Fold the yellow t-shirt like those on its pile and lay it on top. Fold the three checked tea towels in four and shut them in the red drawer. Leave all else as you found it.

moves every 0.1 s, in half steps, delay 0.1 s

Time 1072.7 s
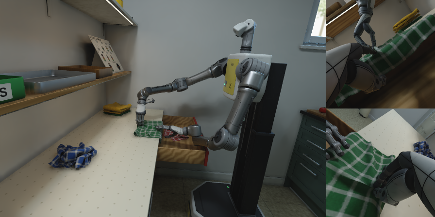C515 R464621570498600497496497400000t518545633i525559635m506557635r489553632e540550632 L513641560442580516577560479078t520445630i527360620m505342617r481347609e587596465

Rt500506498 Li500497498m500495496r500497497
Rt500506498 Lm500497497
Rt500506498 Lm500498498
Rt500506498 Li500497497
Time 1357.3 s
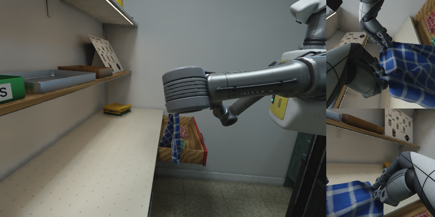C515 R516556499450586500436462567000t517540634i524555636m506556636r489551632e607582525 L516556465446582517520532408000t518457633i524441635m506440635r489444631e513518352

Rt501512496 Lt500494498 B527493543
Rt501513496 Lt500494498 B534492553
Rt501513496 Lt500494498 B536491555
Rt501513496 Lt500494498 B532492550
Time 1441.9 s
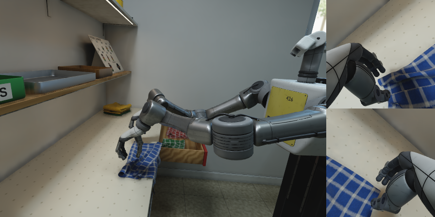C515 R470606495511599500401511500039t514523634i525578636m506579635r488579632e565589525 L469606429510599500599490495039t514477634i525422635m506422635r489421631e548546359

L500500500
hold
L501498502
hold
L502498499
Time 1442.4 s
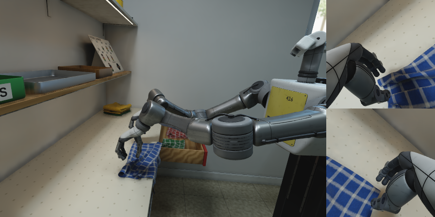C515 R470606495511599500401511500039t514523634i525578636m506579635r488579632e565589525 L469606429510599500599490495039t514477634i525422635m506422635r489421631e548547359

hold
R502498499t500498500i500502500m500502500r500502500 L498500496t500499500r500502500
R499502503501500502500t499495500i500506500m500505500r500506500 L493504494501500502500t500495500i500503500m500501500
R495508504500500504500t499493500i500507500m500507500r500507500 L486508493500502504500t500499500i500501500r500501500
R494514505499500507500m500505500 L480514489501502506500t500498500i500501500
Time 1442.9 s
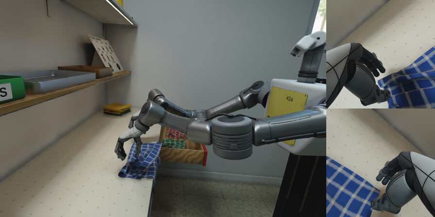C515 R469607495510599500401510500044t514521634i525581636m506581635r488581632e565589525 L468607429510600500599490494038t514476634i525422635m506422635r489422631e548547360

R494518507499500507500 L475518487501504506500t500501500m500501500
R494522507501500508500 L475522487501504508500
R494524507500500509500 L478524490500504509500
R495526504500500509500 L483528492500504509500
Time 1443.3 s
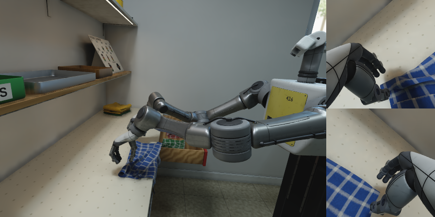C515 R467611497505600500400505500054t513516634i525586636m506586635r488586632e567591526 L462611427506600500600494492036t514475634i525423635m506423635r489422631e548550361

R499528503500500509500 L489528494501502508500
R498530501 L491530495501502508500e502520510
R499530498500500504500 L497530497
R499528498 L499530498
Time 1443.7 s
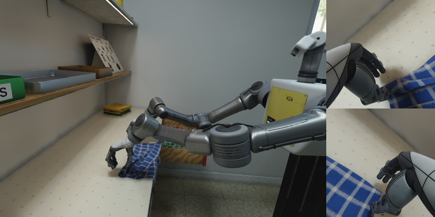C515 R466617498500600500400500500054t513516634i525586636m506586635r488586632e570595526 L459617426501600500599499490036t514475634i525423635m506423635r489422631e549554362

R500526500 L500526500
R502518499 L500518500
R502510499 L502510499
hold
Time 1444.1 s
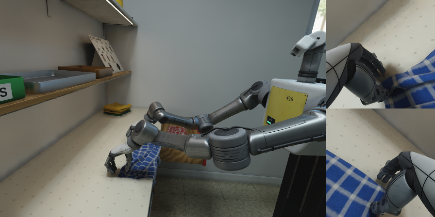C515 R465623498499600500400499500054t513516634i525586636m506586635r488586632e572597526 L457624426499600500599501489036t514475634i525423635m506423635r489422631e550558364

hold
R504498498
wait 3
R502500499 L504500498
R502502499 L504504498
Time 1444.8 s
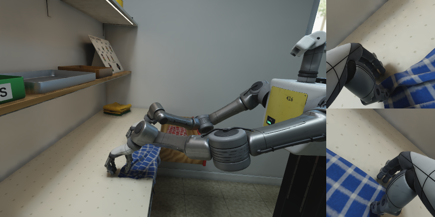C515 R465624498498600500400498500054t513516634i525586636m506586635r488586632e572598526 L457624426499600500599501489036t514475634i525423635m506423635r489422631e550558364

R502504499 L504504498
R502504499 L504504498
R502506499 L502504499
R502508499 L502504499
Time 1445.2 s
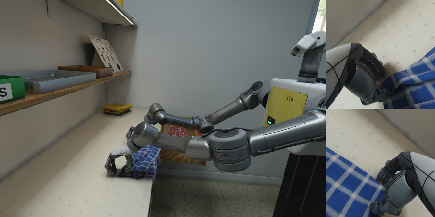C515 R465625498499600500400499500054t513516634i525586636m506586635r488586632e572598526 L458625425499600500599501489035t514475634i525423635m506423635r489422631e550559364

hold
Lt500501501
hold
R502506499
Rt500500499
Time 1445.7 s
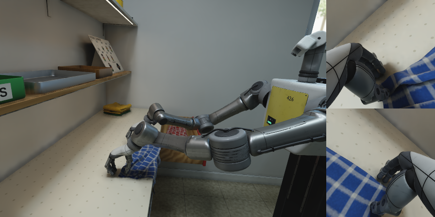C515 R465625498499600500400499500054t513516634i525586636m506586635r488586632e572598525 L458625425500600500599500489035t514475634i525423635m506423635r489422631e550559364

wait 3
Rt500501501i500499500m500499500r500498500 Lt500499500i500501500m500501500r500501500
Rt501505501i500495500m500495500r500495500 Lt501495500i500505500m500504500r500505500
Rt501508501i500492500m500492500r500492500 Lt501491500i500508500m500508500r500508500
Rt502511500i500490500m500490500r500490500 Lt502488500i500510500m500510500r500510500
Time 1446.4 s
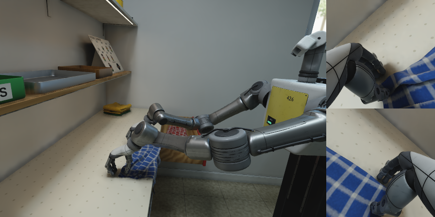C515 R465625498499600500400499500050t513516634i525583636m506583635r488583632e572598525 L458625425500600500599500489032t515474635i525426635m506426635r489425631e550559365

Rt502512500i500489500m500489500r500489500 Lt500498499i500510500m500511500r500510500
Rt500499500i500489500m500489500r500489500 Lt501493499i500502500m500501500r500506500
Ri500489500m500489500r500489500 Lt501497499i500501500m501500500r500501500
Ri500494500m500495500r500494500 Lt500499500i500503500m500502500r500502500
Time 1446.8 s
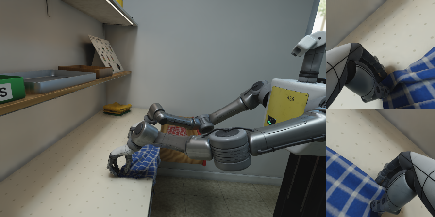C515 R465625498499600500400499500034t513519635i525569636m506569636r488569632e572598525 L458625425500600500599500489019t515470635i525435635m506434635r489436631e550559365

R502508499i500494500m500495500r500495500 Lt501494498i499504499m500503499r500505500
Rt501509499i500497499m500499499r500495500 Lt501486497i499507498m500504499r500506500
Rt502517498i499493498m500497499r500495500 Lt500497500i500501500m500502500r500501500
Rt502523496i499491496m500495498r500496500 Lt500495499i500501500m500500501r500501500
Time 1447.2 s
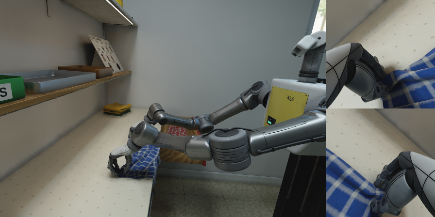C515 R465625498499600500400499500028t513519634i525562635m506564635r488562632e572598525 L458625425500600500599500489010t516465633i524440634m507438634r489441631e550559364

Rt502521496i499492497r500497500 Lt501491497i499504499m500502499r500502500
Rt501516497i499493498m500495499r500497500 L502506499t501484495i499509497m500504498r500504500
Rt500510498i499495499m500496499r500496499 Lt501485495
Rt500509498i499495499m500496499 Lt500490497
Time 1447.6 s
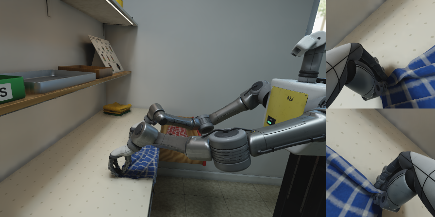C515 R465626498499600500400499500006t516535632i524555633m506559634r488557632e572598525 L458625425499600500599501489001t517459632i524443634m507440634r489443631e550559364

R502506499t500511498i499494499m500495499r500496500 Lt500490497m500502500
Rt500511497m500495499 L501506502t500490497
R501508497t500512497i499493498m499494499r500497500 Lt500490497i499506498m500503499r500501500
Rt501512497i499492498 Lt500490497r500502500
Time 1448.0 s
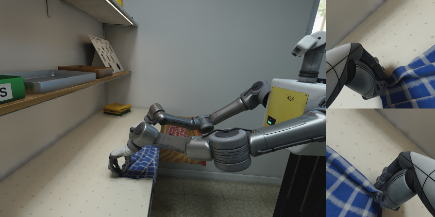C515 R465625498498600500400498500004t516535633i524554634m507557634r488553632e572598525 L458625425499600500599501489000t517459632i525443634m507441634r489444631e550559364

Rt501511497 L502506499t500492498
R502508499t500510498m500494499 Lt500493498i499505499m499502500
Rt500507499i499495498m500495499 Lt500494499i499504499
Rt500505499i500496499 Lt500495499m500502500
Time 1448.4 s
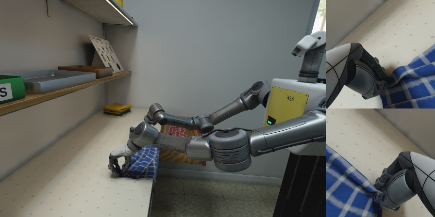C515 R465625498498600500400498500004t516535633i524553635m506556635r488552631e572598525 L458625425499600500599501489000t517459633i525443635m506441634r489446631e550559364

Rt500504499m500496499 Lt500497499i499503499r500501500
Rt500503500i500497499 Lt500498500i500502500
Rt500502500m500497499 L502506499t499500500m500501500r500501500
Li500501500
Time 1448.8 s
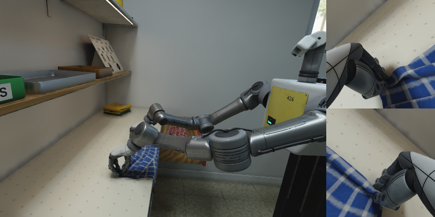C515 R465625498498600500400498500004t516534634i525553635m506555636r488552631e572598525 L458625425499600500599501489001t517459633i525443635m507442635r489446631e550559364

R504508498t500501500i500498499 Lt500501500r500501500
hold
Lt500501501
Ri499498500
Lt499502501
hold
L503506501
